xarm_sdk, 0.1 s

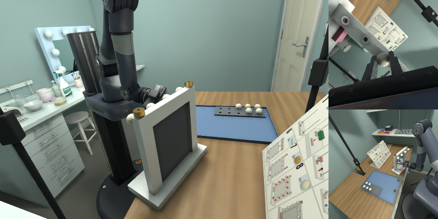R 466 10 190, 95 23 -22, -9 86 50, 28. Base. Camera 843 -413 454, -66 62 -43, 72 68 -12
arm.set_servo_cartesian([466.4, 10.3, 190.2, 113.8, 56.8, 123.6])
arm.set_gripper_position(213)
base.move(0.0, 0.0, 0.0)

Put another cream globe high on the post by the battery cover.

arm.set_servo_cartesian([470.0, 9.7, 190.1, 113.8, 56.8, 123.6])
arm.set_gripper_position(2)
base.move(0.1, 0.0, 0.0)
